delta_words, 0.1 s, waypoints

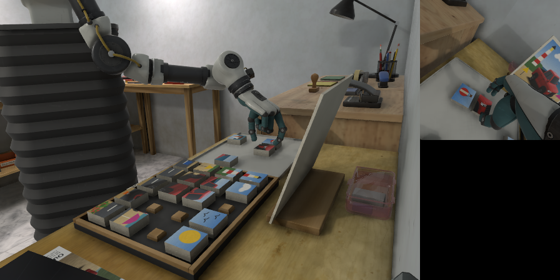R 142 244 784, 0 100 0, 84 0 -54, 51, tips 15 13 124, 24 80 125, 6 80 126, -10 40 66, -22 39 59. Base. Camera 292, -2 29 96, 100 5 0

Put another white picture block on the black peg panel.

R up 1 near 1 tipaway 0t500499500i500499500m500498500r500500500l500500499 B501501500
